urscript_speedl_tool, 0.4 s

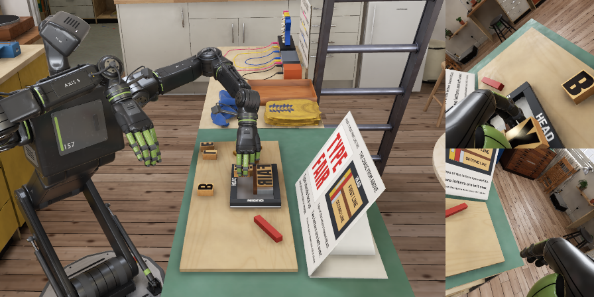R -222 563 1051, 0 100 0, 65 0 -76, 96, tips 15 -12 123, 21 106 124, 4 106 125, -13 107 122, -28 104 102. L 40 754 1268, -1 100 -1, 4 1 100, 35, tips 14 -21 124, 23 -71 125, 6 -72 125, -11 -43 56, -22 -42 51. Base. Camera 828, -1 47 88, 100 3 0

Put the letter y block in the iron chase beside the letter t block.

speedl(in_tool([0.000, -0.001, 0.000, 0.00, 0.00, 0.00]), a=5) # right
rq_move(0) # right
set_thumb([0.000, 0.000, 0.000]) # right
set_index([0.000, 0.000, 0.000]) # right
set_middle([0.000, 0.000, 0.000]) # right
set_ring([0.000, 0.000, 0.000]) # right
set_little([0.000, 0.000, 0.000]) # right
speedl(in_tool([-0.011, 0.004, 0.018, -0.02, 0.21, -0.06]), a=5) # left
rq_move(202) # left
set_thumb([0.000, 0.000, 0.000]) # left
set_index([0.000, 0.000, 0.000]) # left
set_middle([0.000, 0.000, 0.000]) # left
set_ring([0.000, 0.000, 0.000]) # left
set_little([0.000, 0.000, 0.000]) # left
set_base([0.000, 0.000, 0.000])
